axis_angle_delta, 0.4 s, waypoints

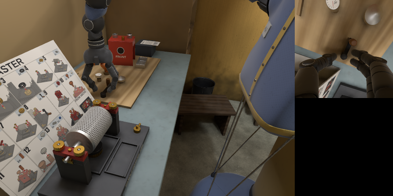R 729 -34 856, -2 -1 -100, -97 -25 2, 39, tips 0 -32 176, 15 30 178, -15 30 178. Camera 420 673 1293, 13 -83 -55, -98 -18 3

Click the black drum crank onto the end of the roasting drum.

position: 0.0 0.0 -1.9; rotation: 0.37 -0.88 0.31 0.1; gripper: 4.0; thumb: 0.0 0.0 0.0; index: 0.0 0.0 0.0; middle: 0.0 0.0 0.0
